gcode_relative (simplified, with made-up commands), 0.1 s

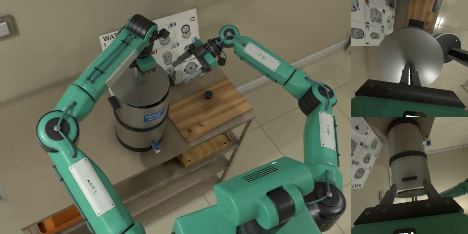R 688 -92 290, -14 87 -47, -99 -16 -1, 72. L 661 73 358, 0 1 -100, -99 -17 0, 5. Base. Camera -99 349 1374, 48 -27 -84, -36 -93 10

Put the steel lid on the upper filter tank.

T2 G91 G1 X0.7 Y-2.6 Z-1.0 A0.0 B0.0 C0.0 S0.0
